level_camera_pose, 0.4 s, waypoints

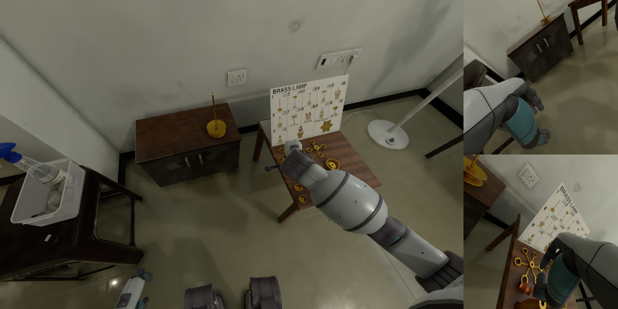R 279 696 403, 33 94 7, 14 -12 98, 3, tips 25 40 131, 28 73 133, 9 54 91. L -340 877 -88, 0 100 -1, 12 -1 -99, 45, tips 21 -25 153, 30 -91 154, 6 -91 154. Base. Head -7 58. Camera 1214, 0 85 53, 100 0 0
R570674351533594507514488598003t500500500i500500500m500500500 L415719228500600499512499401045t500500500i500500500m500500500 B500500500 E500500

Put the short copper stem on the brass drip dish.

R568682348560580507510484598009t500497502i499506502m500500502 L415719228500600499512499401046 E501500
